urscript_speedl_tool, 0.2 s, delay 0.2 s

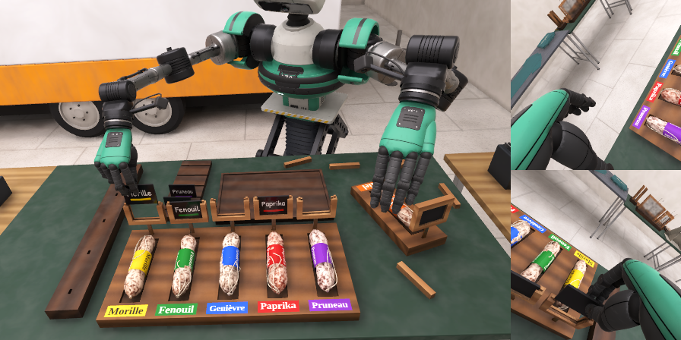R -310 485 642, 3 100 -7, -2 -7 -100, 0, tips 15 39 124, 24 53 126, 6 54 125, -10 43 56, -22 42 51. L 207 375 482, 0 100 0, 49 0 87, 96, tips 15 12 123, 21 -106 124, 4 -106 125, -13 -107 122, -28 -104 102. Base. Camera 1485, -3 57 82, 100 5 0

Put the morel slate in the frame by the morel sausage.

speedl(in_tool([-0.001, -0.002, 0.004, 0.00, 0.00, 0.00]), a=5) # right
rq_move(255) # right
set_thumb([0.000, 0.000, 0.000]) # right
set_index([0.000, 0.000, 0.000]) # right
set_middle([0.000, 0.000, 0.000]) # right
set_ring([0.000, 0.000, 0.000]) # right
set_little([0.000, 0.000, 0.000]) # right
speedl(in_tool([0.000, 0.000, 0.000, 0.00, 0.00, 0.00]), a=5) # left
rq_move(0) # left
set_thumb([0.000, 0.000, 0.000]) # left
set_index([0.000, 0.000, 0.000]) # left
set_middle([0.000, 0.000, 0.000]) # left
set_ring([0.000, 0.000, 0.000]) # left
set_little([0.000, 0.000, 0.000]) # left
set_base([0.000, 0.000, 0.00])
